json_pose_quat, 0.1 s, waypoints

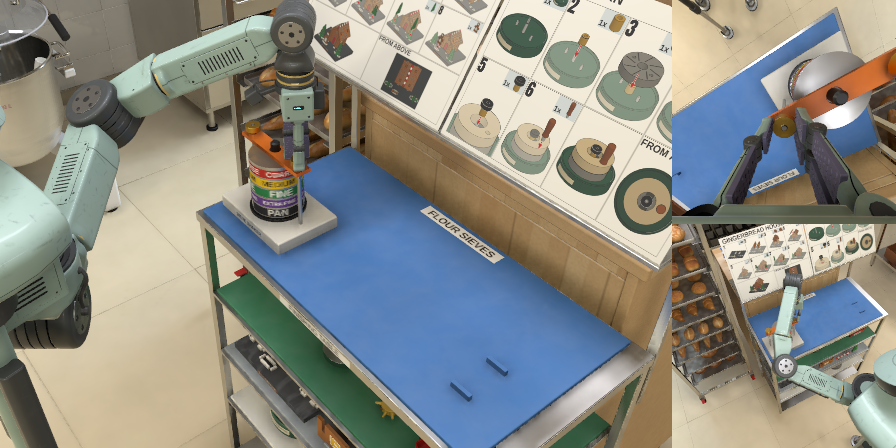R 724 -43 193, -1 0 -100, 67 75 0, 27. Camera -110 -838 962, 59 50 -63, 65 -76 0
{"arm": {"position": [0.724, -0.043, 0.193], "rotation": [0.003, -0.357, -0.934, 0.000], "gripper": 0.027}}

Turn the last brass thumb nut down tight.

{"arm": {"position": [0.726, -0.044, 0.193], "rotation": [0.002, -0.351, -0.936, 0.000], "gripper": 0.037}}
